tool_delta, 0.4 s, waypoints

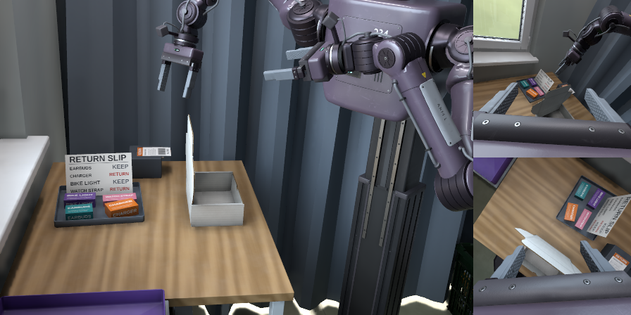R -149 413 1435, -19 95 -26, -76 2 65, 90. L 116 274 1204, -82 27 51, 46 -22 86, 110. Base. Camera 792, 2 39 92, 100 -6 0

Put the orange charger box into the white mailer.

R512542589496499508472 L500500500500500500500
